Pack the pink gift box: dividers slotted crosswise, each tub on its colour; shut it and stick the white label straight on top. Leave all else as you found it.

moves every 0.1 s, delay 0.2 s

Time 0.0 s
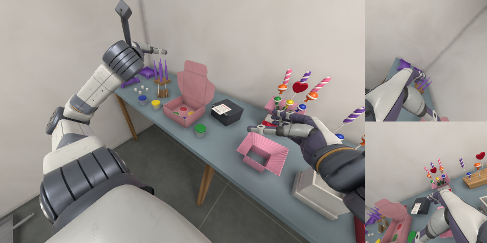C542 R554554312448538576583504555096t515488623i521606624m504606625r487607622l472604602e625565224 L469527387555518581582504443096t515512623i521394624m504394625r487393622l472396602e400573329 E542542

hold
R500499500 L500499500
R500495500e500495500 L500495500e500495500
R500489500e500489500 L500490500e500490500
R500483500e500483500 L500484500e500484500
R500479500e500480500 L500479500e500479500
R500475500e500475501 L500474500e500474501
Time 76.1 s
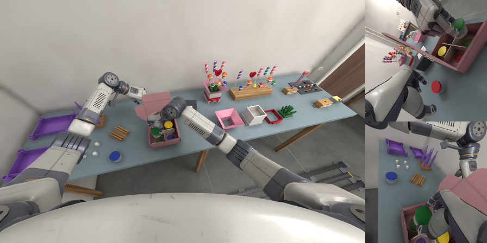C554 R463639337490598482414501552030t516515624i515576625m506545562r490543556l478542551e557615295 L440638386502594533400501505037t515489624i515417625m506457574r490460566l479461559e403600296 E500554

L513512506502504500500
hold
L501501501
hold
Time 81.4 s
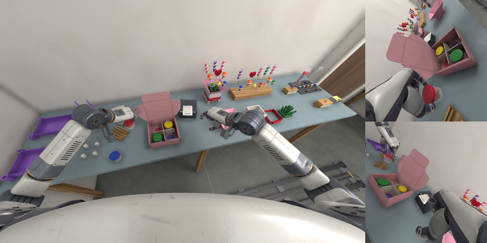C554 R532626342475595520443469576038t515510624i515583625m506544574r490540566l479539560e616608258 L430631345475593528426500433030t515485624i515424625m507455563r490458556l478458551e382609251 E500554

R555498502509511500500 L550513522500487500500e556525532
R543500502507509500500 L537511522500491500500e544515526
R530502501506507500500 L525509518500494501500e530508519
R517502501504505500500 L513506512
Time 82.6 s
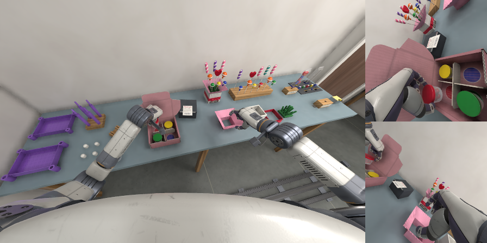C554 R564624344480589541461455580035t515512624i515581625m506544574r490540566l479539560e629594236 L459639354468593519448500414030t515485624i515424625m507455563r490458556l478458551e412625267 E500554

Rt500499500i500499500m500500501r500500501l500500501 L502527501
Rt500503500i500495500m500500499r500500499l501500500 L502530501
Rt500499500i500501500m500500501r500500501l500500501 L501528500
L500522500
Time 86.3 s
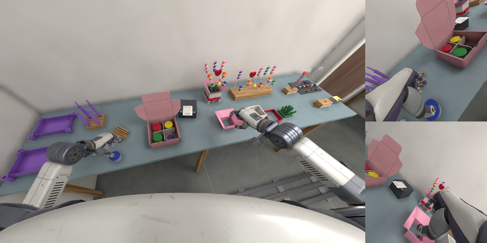C554 R564624344480589541461454580031t515515624i515578625m506543575r490540567l478539560e629594236 L413645313515599499493500400038t515490625i515416626m507457574r490460566l478461560e393613210 E500554

L496503497
hold
hold
hold
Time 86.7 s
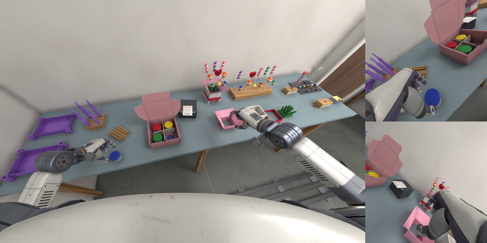C554 R564624344480589541461455580031t515515624i515578625m506543575r490540567l478539560e629594236 L408648309521598500500500400038t515490625i515416626m507457574r490460566l478461560e395612204 E500554

L500502501t500505500i500495500
L500506501
L500511500
L500514500
L500516500
L500516500
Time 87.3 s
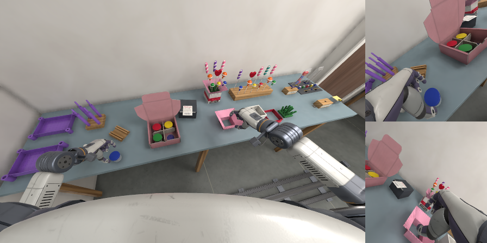C554 R564624344480589541461455580031t515515624i515578625m506543575r490540567l478539560e629594236 L408650309521598500499500400044t515494625i515412626m507457574r490460566l478461560e395612204 E500554

L500514500
L500509500
L500504500
hold
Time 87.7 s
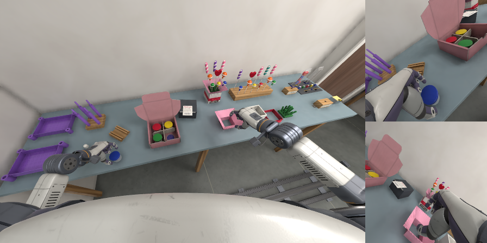C554 R564624344480589541461455580031t515515624i515578625m506543575r490540567l478539560e629594236 L408655309521598500499500400045t515495625i515412626m507457574r490460566l478461560e397613203 E500554

L500501500
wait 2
Lt500496500i500504500
hold
Li500504500
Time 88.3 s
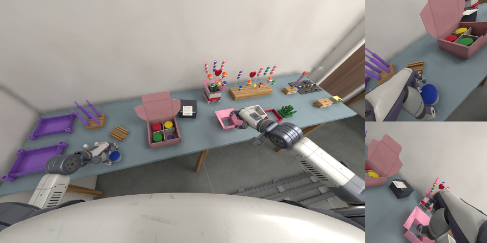C554 R564624344480589541461455580031t515515624i515578625m506543575r490540567l478539560e629594236 L408657309521598500499500400045t515494625i515412626m507457574r490460566l478461560e397613204 E500554

Lt500497500i500504500
Lt500497500i500504500
Lt500497500i500505500
Lt500497500i500505500
Lt500497500i500505500
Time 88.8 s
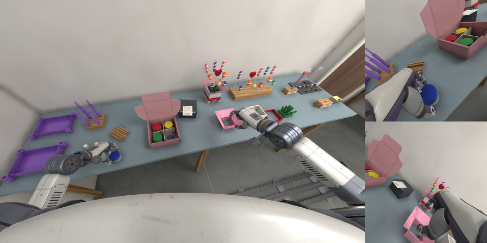C554 R564624344480589541461455580031t515515624i515578625m506543575r490540567l478539560e629594236 L408657310521598500499500400037t515490625i515418626m507457574r490460566l478461560e397613204 E500554

Lt500497500i500505500
Lt500501500i500501500
Lt501496499i501504499
Lt501491499i501508499m500500497r500500498l501500498
Lt501487498i501511498r500500497
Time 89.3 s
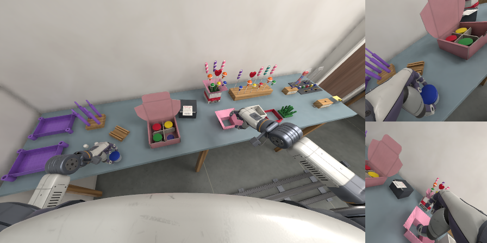C554 R564624344480589541461455580031t515515624i515578625m506543575r490540567l478539560e629594236 L408657309521598500499500400033t515488625i515423626m507457574r490460566l478461560e397613204 E500554

Lm500500497l501500497
L501497500t500488499i501512498m500500497r500500497
L502493500500501500500i501513498m500500497r500500497l501500498
L506486503500502500500m500500497l501500498
L514479507500504500500m500500497r500500497l500500498
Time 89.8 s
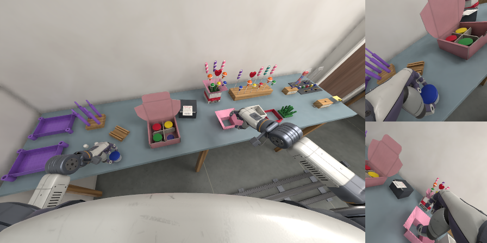C554 R564624344480589541461455580031t515515624i515578625m506543575r490540567l478539560e629594236 L408656309521598500499500400030t515485624i515424625m507456571r490460563l479461557e397613204 E500554

L526472513501507500500
L538469517500510500500i502511499m500500497r500499497l500500498
L549470521500511500500
L556473525500511500500m500500497l500499498e497515551
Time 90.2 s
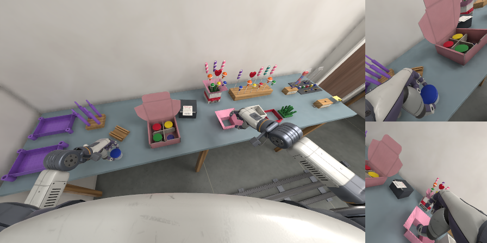C554 R564624344480589541461455580031t515515624i515578625m506543575r490540567l478539560e629594236 L413649312521598499495500400030t515486624i515425625m507456567r491460559l479461554e395613207 E500554

L560478527500512500500i501512498m500499498r499499498e505518558
L562482528500512499500e512519562
L563486528500512499500e519518563
L563489528500511499500t501488499r500498499l500499499e526516561
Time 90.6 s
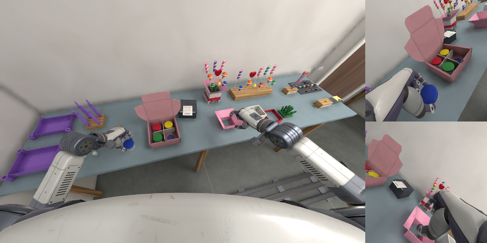C554 R564624344480589541461455580031t515515624i515578625m506543575r490540567l478539560e629594236 L433639321520598496480500402030t515486624i516425626m507456564r490459557l479460552e393618225 E500554

L563492528500511500500e532513559
L563497528500512500500e536510555
L559503526500512500500
L553507523500512499500
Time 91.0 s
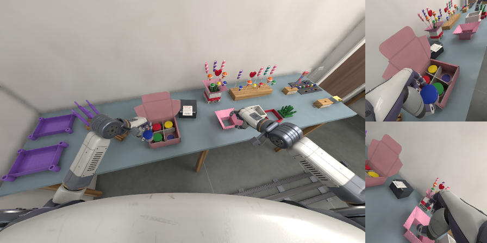C554 R564624344480589541461455580031t515515624i515578625m506543575r490540567l478539560e629595236 L457635331519598493465500406030t515486624i515425626m507455563r490457556l478459551e401624249 E500554

L540509517501510499500
L527510511501507499500
L515508506501504500500
hold
